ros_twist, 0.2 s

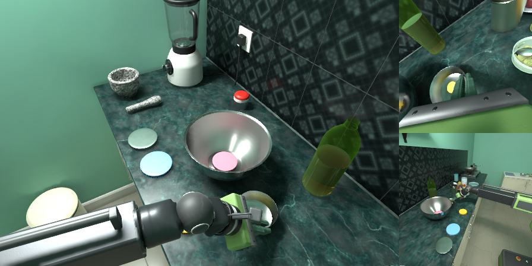R 228 935 39, 13 69 -71, 92 -35 -17, 6. Camera 399 655 646, -63 35 -69, 48 88 0

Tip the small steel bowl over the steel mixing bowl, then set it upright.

twist: {linear: {x: -0.001, y: 0.001, z: 0.016}, angular: {x: 0.00, y: 0.00, z: 0.00}}
gripper: {position: 0.000}
